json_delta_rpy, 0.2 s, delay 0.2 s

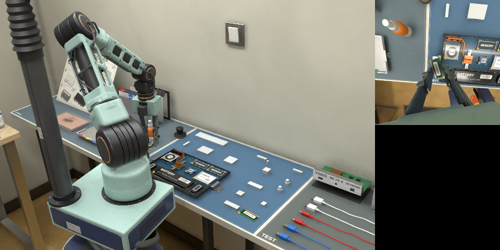R 442 234 882, 1 1 -100, 16 -99 -1, 29. Base. Camera -665 -659 1655, 75 49 -45, 52 -85 -6

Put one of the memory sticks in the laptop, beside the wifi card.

{"arm": {"position": {"x": 7.3, "y": -31.5, "z": -0.9}, "rotation": {"roll": 0.3, "pitch": -0.1, "yaw": -19.3}, "grip": 0.17}}
